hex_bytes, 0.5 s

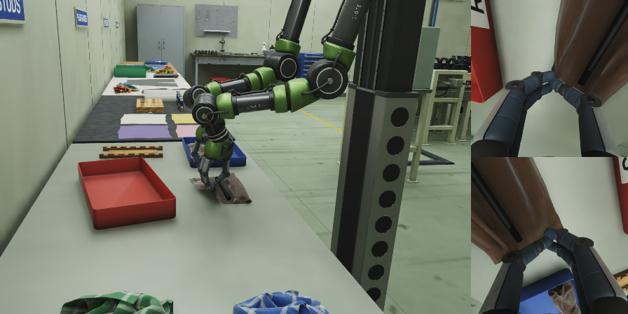R -101 440 1359, -21 98 -3, -98 -21 5, 0, tips 0 -3 143, 12 1 145, -12 0 146. L -59 440 1174, -20 98 -6, 87 20 44, 0, tips 0 9 144, 12 0 145, -12 -1 146. Base. Camera 1316, 1 29 96, 100 -4 0

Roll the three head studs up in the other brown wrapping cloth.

7D375574E7357FC7F6FFF8007AB84380084782E80084D8247CA89A7558C37FA80BFED800800800800800800800800800800800800
